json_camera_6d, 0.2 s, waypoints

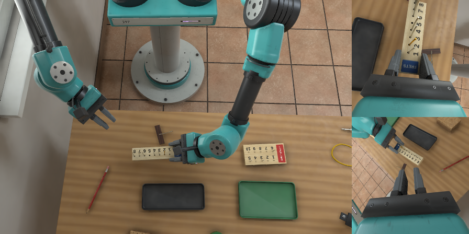R -200 11 763, 62 63 47, -67 74 -10, 18. L -3 120 891, -75 23 61, -6 -95 29, 42. Camera 972, 0 -29 -96
{"right": {"position": [-0.200, 0.011, 0.763], "rotation": [0.410, 0.259, -0.875, -0.671, 0.736, -0.096], "gripper": 0.018}, "left": {"position": [-0.003, 0.120, 0.891], "rotation": [-0.654, -0.186, -0.733, -0.056, -0.955, 0.293], "gripper": 0.042}}

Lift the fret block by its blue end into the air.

{"right": {"position": [-0.157, 0.028, 0.767], "rotation": [0.490, 0.190, -0.851, -0.608, 0.773, -0.177], "gripper": 0.018}, "left": {"position": [-0.003, 0.103, 0.876], "rotation": [-0.655, -0.211, -0.726, -0.017, -0.956, 0.293], "gripper": 0.032}}
